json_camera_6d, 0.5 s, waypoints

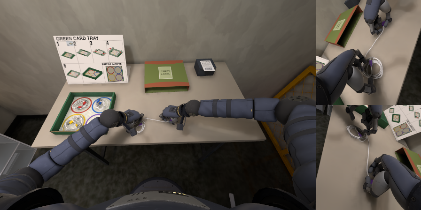R 57 97 748, 0 58 81, -88 -39 28, 3, tips 17 34 106, 18 60 108, 7 43 74, -10 40 66, -21 39 59. L -120 113 705, -4 61 79, -58 63 -52, 29, tips 16 -16 107, 16 -78 107, 6 -43 74, -10 -40 66, -21 -39 59. Base. Head 0 54. Camera 1460, 0 -58 -81
{"right": {"position": [0.057, 0.097, 0.748], "rotation": [-0.478, 0.712, -0.515, -0.878, -0.390, 0.277], "gripper": 0.003, "thumb": [0.017, 0.034, 0.106], "index": [0.018, 0.060, 0.108], "middle": [0.007, 0.043, 0.074], "ring": [-0.010, 0.040, 0.066], "little": [-0.021, 0.039, 0.059]}, "left": {"position": [-0.120, 0.113, 0.705], "rotation": [0.812, 0.480, -0.332, -0.582, 0.627, -0.518], "gripper": 0.029, "thumb": [0.016, -0.016, 0.107], "index": [0.016, -0.078, 0.107], "middle": [0.006, -0.043, 0.074], "ring": [-0.010, -0.040, 0.066], "little": [-0.021, -0.039, 0.059]}, "base": [0.000, 0.000, 0.000], "head": [0.000, 0.948]}

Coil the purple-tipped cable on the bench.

{"right": {"position": [0.058, 0.098, 0.750], "rotation": [-0.477, 0.712, -0.515, -0.879, -0.389, 0.277], "gripper": 0.003, "thumb": [0.017, 0.034, 0.106], "index": [0.018, 0.060, 0.109], "middle": [0.007, 0.043, 0.073], "ring": [-0.010, 0.040, 0.066], "little": [-0.021, 0.039, 0.059]}, "left": {"position": [-0.119, 0.111, 0.705], "rotation": [0.035, 0.812, -0.583, -0.998, 0.003, -0.056], "gripper": 0.030, "thumb": [0.016, -0.016, 0.106], "index": [0.016, -0.077, 0.107], "middle": [0.006, -0.043, 0.074], "ring": [-0.010, -0.040, 0.065], "little": [-0.021, -0.039, 0.059]}, "base": [0.000, 0.000, 0.001], "head": [0.001, 0.948]}
